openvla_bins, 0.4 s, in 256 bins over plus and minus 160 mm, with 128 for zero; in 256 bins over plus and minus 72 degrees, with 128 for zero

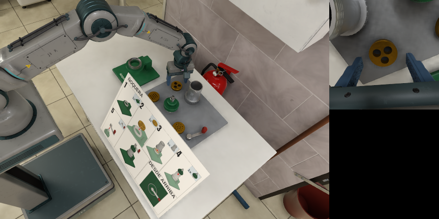R 58 -133 1018, -10 52 85, -96 17 -22, 75. Base. Camera 841, 9 -51 -85

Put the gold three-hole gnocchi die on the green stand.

128 136 133 128 128 128 174 128 128 128
